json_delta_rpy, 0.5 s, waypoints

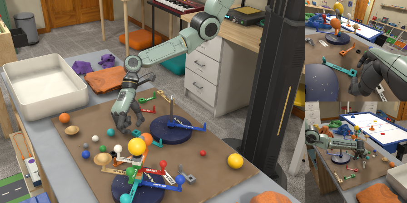R 612 279 788, -25 27 -93, 73 69 0, 22, tips 22 27 129, 22 85 131, 8 52 89, -13 48 80. Base. Camera 691 1274 1543, -13 -84 -53, -99 16 0

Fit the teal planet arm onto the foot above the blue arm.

{"arm": {"position": {"x": -8.1, "y": 8.0, "z": -17.6}, "rotation": {"roll": 0.0, "pitch": 0.1, "yaw": 0.4}, "grip": 0.20, "thumb": {"thumb_x": 0.0, "thumb_y": -0.4, "thumb_z": -0.1}, "index": {"index_x": -0.3, "index_y": 0.1, "index_z": 0.0}, "middle": {"middle_x": 0.0, "middle_y": 0.0, "middle_z": 0.1}, "ring": {"ring_x": 0.0, "ring_y": 0.0, "ring_z": -0.8}}}
